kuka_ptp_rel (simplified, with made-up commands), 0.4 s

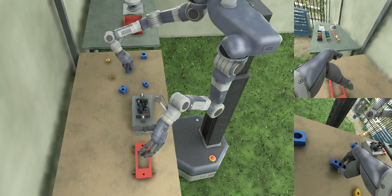R joints 40 61 -78 43 89 -101 -131, 472 -287 34, 0 0 -100, -69 72 0, 7, tips 15 31 125, 15 64 126, 7 43 74, -10 40 66, -22 39 59. L joints 23 7 -3 119 -13 -68 73, 500 380 222, 74 -12 -66, -19 -98 -3, 96, tips 15 12 123, 21 -106 124, 4 -106 125, -13 -107 122, -28 -104 102. Torso joints 683. Base. Camera 572 900 1154, -12 -62 -77, -98 20 -1

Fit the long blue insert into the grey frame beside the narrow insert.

R: PTP_REL {A1 -0.27, A2 -0.15, A3 0.04, A4 -0.57, A5 -0.13, A6 0.20, A7 -0.37}
R: GRIP(0.0)
R: SET_thumb({thumb_x 1.3, thumb_y 11.9, thumb_z -4.5})
R: SET_index({index_x 1.7, index_y -11.5, index_z -4.3})
R: SET_middle({middle_x 0.0, middle_y 0.0, middle_z -2.6})
R: SET_ring({ring_x 0.1, ring_y -0.1, ring_z -2.3})
R: SET_little({little_x 0.7, little_y 1.0, little_z -2.1})
L: PTP_REL {A1 -0.02, A2 0.06, A3 -0.02, A4 -0.06, A5 -0.04, A6 -0.01, A7 0.03}
